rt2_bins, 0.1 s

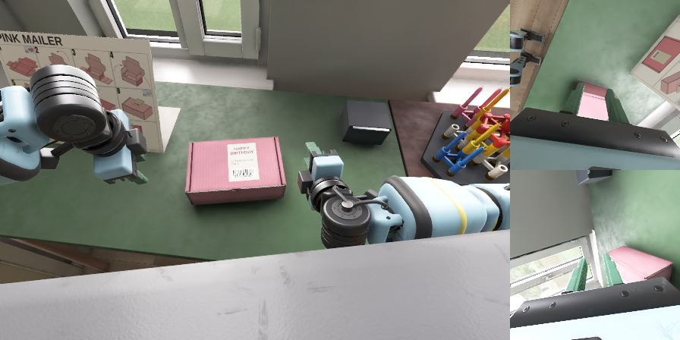R 470 -163 155, 93 -2 -38, -38 0 -93, 30. L 453 198 183, 18 0 -98, 97 16 18, 40. Base. Head -6 58. Camera 160 -7 605, 53 -6 -85, -10 -99 0

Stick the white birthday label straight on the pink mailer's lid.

1 128 128 128 128 128 128 185 128 128 128 128 128 128 163 128 128 128 128 128
